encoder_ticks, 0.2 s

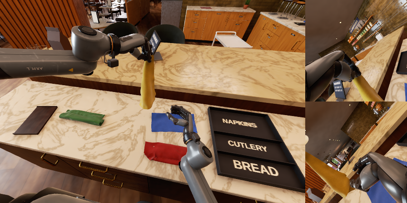R joints -15 9 -32 109 -54 -3 145, 512 3 193, 45 89 0, 89 -45 0, 26, tips 16 25 123, 25 68 125, 6 68 125, -15 68 121. L joints -63 124 60 116 4 2 104, 577 126 415, 44 -36 -82, -63 53 -57, 0, tips 12 -48 122, 23 -45 123, 6 -57 127, -12 -44 119. Torso joints 808. Base. Head 12 46. Camera 129 16 644, 68 14 -72, 20 -98 0
1878,2155,1688,3287,1434,2018,3695,26,16,25,123,25,68,125,6,68,125,-15,68,121,1326,3464,2734,3367,2093,2069,3229,0,12,-48,122,23,-45,123,6,-57,127,-12,-44,119,808,0,0,2048,2179,2569

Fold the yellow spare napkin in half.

1878,2155,1688,3287,1434,2018,3695,26,16,25,123,25,68,125,6,68,125,-14,68,121,1326,3464,2734,3367,2093,2070,3229,0,20,-72,110,23,-32,116,6,-42,120,-13,-43,119,808,0,0,2048,2179,2569
